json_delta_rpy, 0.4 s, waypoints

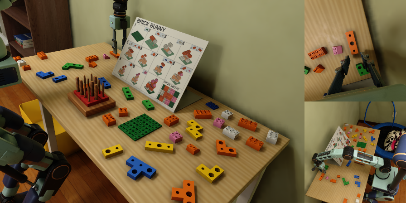R 671 108 54, -1 0 -100, 100 -7 -1, 43. Base. Camera -88 -958 539, 59 60 -53, 74 -67 7

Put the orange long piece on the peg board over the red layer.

{"arm": {"position": {"x": 0.1, "y": 0.1, "z": -24.7}, "rotation": {"roll": -0.1, "pitch": 0.2, "yaw": -0.5}, "grip": 0.27}, "base": {"forward": 0.0, "left": -0.4, "turn_left": 0.0}}
